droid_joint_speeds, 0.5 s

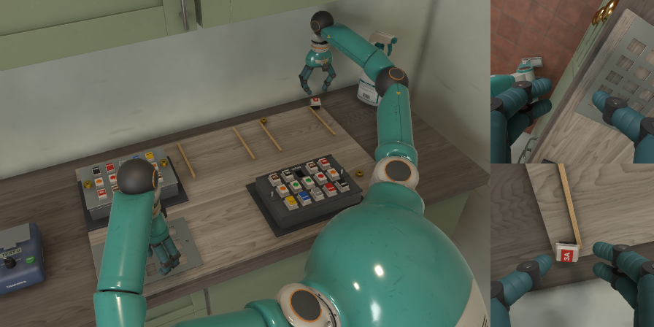R joints 126 94 -84 57 -80 107 123, 509 -576 1022, -1 1 -100, 65 76 0, 41, tips 0 -29 145, 12 28 147, -12 29 146. L joints 137 94 -68 112 -58 113 52, 394 294 1092, 1 0 -100, 100 -8 1, 41, tips 0 29 146, 12 -28 147, -12 -29 146. Torso joints 367. Base. Camera -132 641 1880, 47 -59 -66, -80 -60 -3

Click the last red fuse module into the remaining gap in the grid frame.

[-0.12, -0.06, -0.01, -0.19, 0.02, -0.11, 0.07, 0.67, 0.000, 0.000, 0.000, 0.000, 0.000, 0.000, 0.000, 0.000, 0.000, 0.00, 0.00, 0.00, 0.00, 0.00, 0.00, 0.00, 0.68, 0.000, 0.000, 0.000, 0.000, 0.000, 0.000, 0.000, 0.000, 0.000, 0.000, 0.000, 0.000, 0.000]
